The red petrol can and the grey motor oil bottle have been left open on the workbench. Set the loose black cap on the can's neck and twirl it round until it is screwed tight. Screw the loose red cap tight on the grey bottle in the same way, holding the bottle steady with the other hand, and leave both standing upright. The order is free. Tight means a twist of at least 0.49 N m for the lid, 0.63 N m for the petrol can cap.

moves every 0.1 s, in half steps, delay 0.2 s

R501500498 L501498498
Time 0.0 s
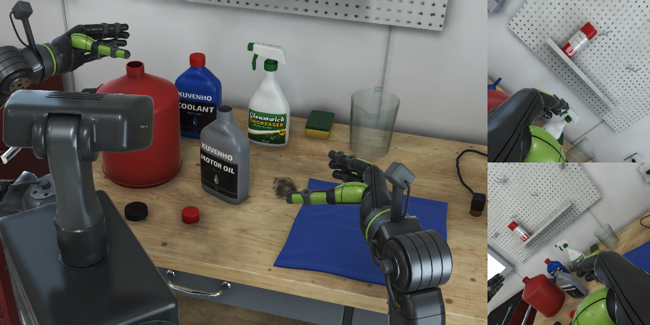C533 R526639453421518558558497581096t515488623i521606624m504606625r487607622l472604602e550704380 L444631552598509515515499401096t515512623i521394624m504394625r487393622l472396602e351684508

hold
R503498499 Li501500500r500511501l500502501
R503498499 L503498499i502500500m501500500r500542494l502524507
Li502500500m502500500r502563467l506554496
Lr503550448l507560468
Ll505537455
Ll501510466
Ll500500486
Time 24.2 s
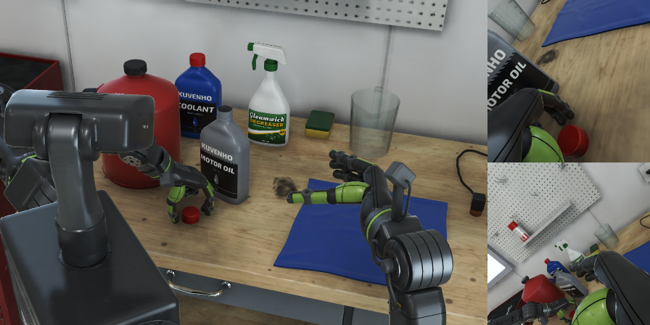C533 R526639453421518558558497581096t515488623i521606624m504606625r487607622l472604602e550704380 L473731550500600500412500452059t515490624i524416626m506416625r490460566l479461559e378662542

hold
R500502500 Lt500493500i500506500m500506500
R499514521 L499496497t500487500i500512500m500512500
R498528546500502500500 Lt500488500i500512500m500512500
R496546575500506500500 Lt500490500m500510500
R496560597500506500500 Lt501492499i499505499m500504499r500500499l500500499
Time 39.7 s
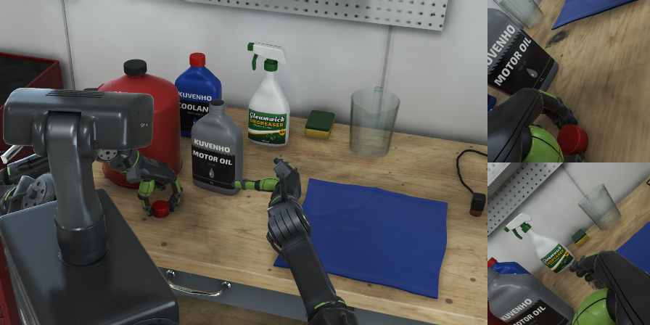C533 R508701548435521573574500567096t515488623i521606624m504606625r488606622l472603603e537706423 L457731555501600501412501452033t515478624i524430625m506429625r490457556l478459551e366706522

L499478497500500500500t500513500i500486500m500487500r500501502l501502502
L501448496503498499500i500489500m500489500r500502506l501502505e507496515
L501420496508494496500t500507500m500494500r500501504l501502505e514492524
L504398500518488492500i500499500r500503504e516488527
L506386500524482487500r500502504l500500502e520480533
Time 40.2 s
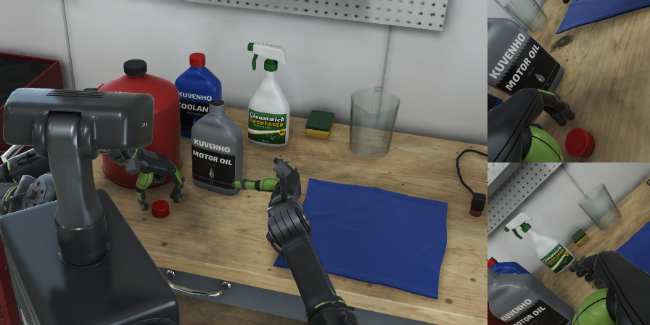C533 R508701548435521573574500567096t515488623i521606624m504606625r488606622l472603603e538706423 L457721555502600503413503450059t515490624i524416625m507416625r490459561l479461555e368704526

L510380502522478487500l500500502e526466546
L513380505519478488500e534450557
L516382510512478490500r500499502l500500502e541432562
L520384516505478491500e546416561
L533390527496480494500e553400558
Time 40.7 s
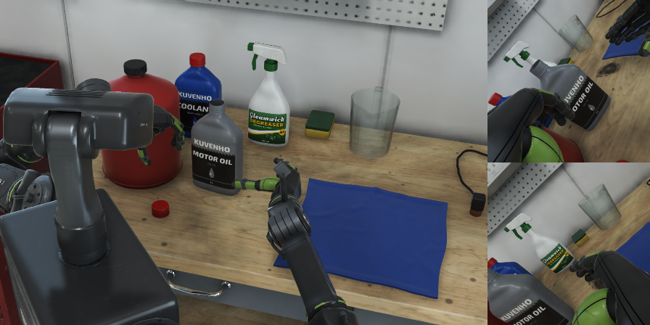C533 R508701548435521573574500567096t515488623i521606624m504606625r488606622l472603603e538706423 L460686558511597523428523435058t515490624i524417625m507417625r490460565l478461559e376693539

L548402539488480498500
L567430555482478502500
L580458568479478505500
L584484573478480509500
L579502569477482511500e575432515
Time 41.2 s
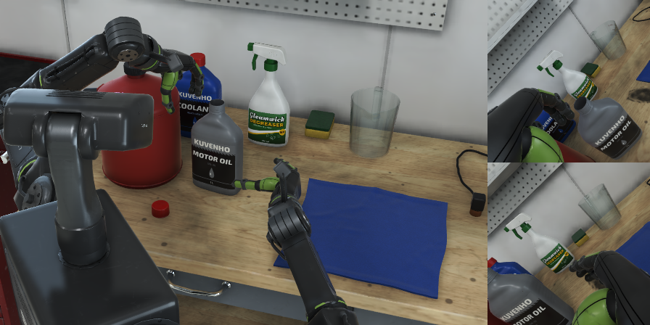C533 R508701548435521573574500567096t515488623i521606624m504606625r488606622l472603603e538706423 L475667571506599511441513420058t515490624i524417625m507417625r490460566l478461559e394665552

L553516547486488508500e549460507
L525520524497494503500e518488502
L506514507
hold
hold
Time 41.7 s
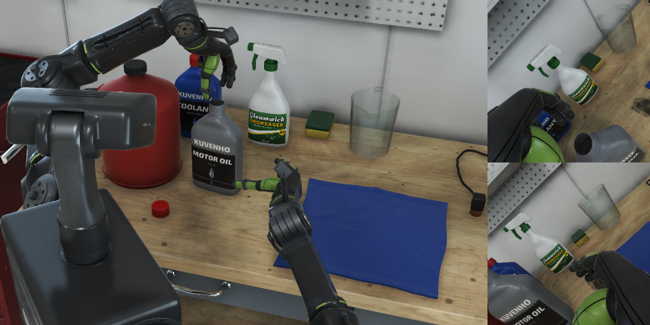C533 R508701548435521573574500567096t515488623i521606624m504606625r488606622l472603603e537706423 L487670582500600500448500414058t515490624i524417625m507417625r490460566l478461559e406655554

hold
hold
hold
hold
hold
hold
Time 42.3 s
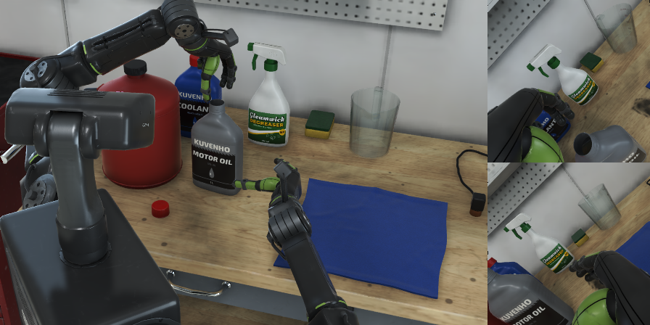C533 R508701548435521573574500567096t515488623i521606624m504606625r488606622l472603603e538706423 L487671582500600500448500414058t515490624i524417625m507417625r490460566l478461559e406655554

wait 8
L499514497t500498500i500501500
L499532497t500490500i499505500m500504500r500500499l501500499
L496540499t500497500i500503500m500503500r500500501l501500500
L497536497t501488499i499506500m500506499r500500499l500500499
L499526497t500502500i500500501m500500501r500500501l500500501
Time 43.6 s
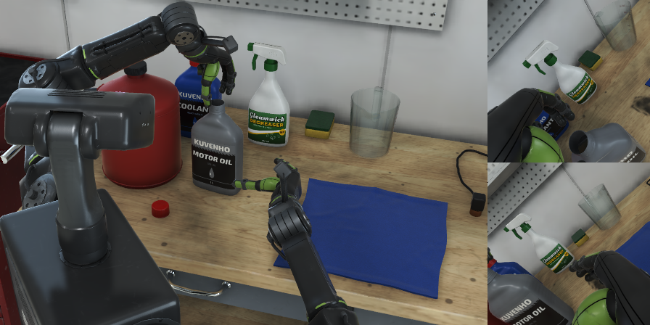C533 R508701548435521573574500567096t515488623i521606624m504606625r488606622l472603603e538706423 L487677582500600500448500414049t515484624i524420625m507419625r490460565l479461559e404658554

L499514497i500499500
L500504496m500498501
hold
hold
Lt500501500
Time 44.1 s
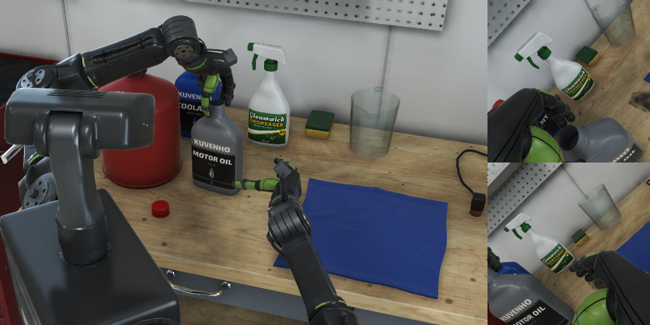C533 R508701548435521573574500567096t515488623i521606624m504606625r488606622l472603603e538706423 L487681582500600500448500414052t515487624i524420625m507420626r490460566l479461560e403660554

hold
hold
hold
L499496497
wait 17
L499498497t500495500i500505500m500506499
Lt500488500i500512500m500513499
Lt500488500i500512500m500512500
L499498497t500489500i500512500m500512500
Lt500492500i500505500m500505500
Lt501495499m500503499r500500499
